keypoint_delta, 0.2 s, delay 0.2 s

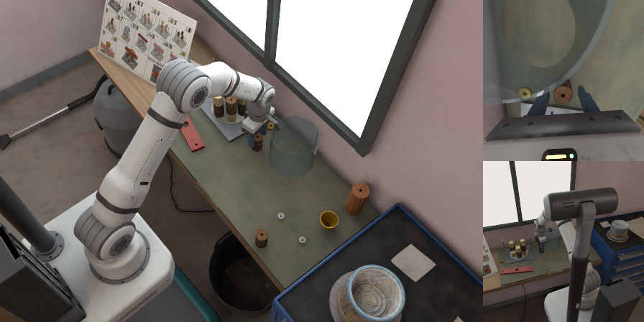R 58 1217 885, 0 100 0, -64 0 -77, 56. Base. Camera 1285, 0 84 55, 100 0 0

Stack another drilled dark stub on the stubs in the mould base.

R500506500500500501500500501
